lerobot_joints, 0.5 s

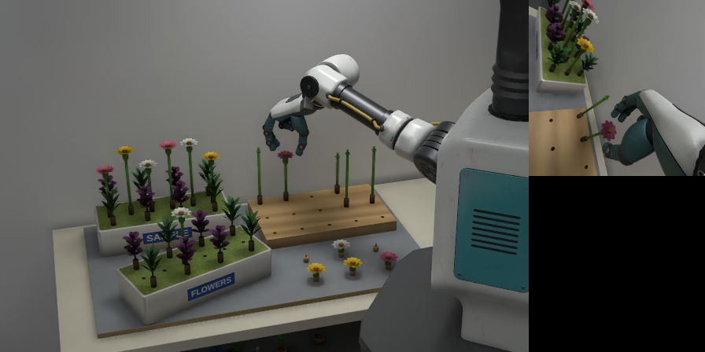R joints 34 42 71 39 -66 -13, 564 -562 170, 7 -11 -99, 100 -3 8, 43, tips 15 18 125, 24 76 126, 6 76 125, -10 40 66, -22 39 59. Torso joints 376. Base. Camera -162 1010 989, 40 -80 -46, -90 -44 -2
{"j1.pos": 33.7, "j2.pos": 41.9, "j3.pos": 70.8, "j4.pos": 38.9, "j5.pos": -65.7, "j6.pos": -13.4, "grip.pos": 45, "thumb_x.pos": 15.0, "thumb_y.pos": 17.5, "thumb_z.pos": 124.5, "index_x.pos": 24.0, "index_y.pos": 75.7, "index_z.pos": 125.8, "middle_x.pos": 6.5, "middle_y.pos": 75.9, "middle_z.pos": 125.1, "ring_x.pos": -9.8, "ring_y.pos": 40.1, "ring_z.pos": 66.4, "little_x.pos": -21.5, "little_y.pos": 38.7, "little_z.pos": 59.5, "t1.pos": 375.5, "forward.pos": 0.0, "left.pos": 0.0, "turn_left.pos": 0.0}

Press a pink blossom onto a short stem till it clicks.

{"j1.pos": 29.4, "j2.pos": 46.5, "j3.pos": 73.2, "j4.pos": 47.9, "j5.pos": -66.9, "j6.pos": -11.7, "grip.pos": 45, "thumb_x.pos": 15.1, "thumb_y.pos": 17.3, "thumb_z.pos": 124.5, "index_x.pos": 23.9, "index_y.pos": 75.7, "index_z.pos": 125.7, "middle_x.pos": 6.4, "middle_y.pos": 75.9, "middle_z.pos": 125.1, "ring_x.pos": -9.9, "ring_y.pos": 40.2, "ring_z.pos": 66.6, "little_x.pos": -20.9, "little_y.pos": 38.8, "little_z.pos": 59.3, "t1.pos": 375.5, "forward.pos": 0.0, "left.pos": 0.0, "turn_left.pos": 0.0}
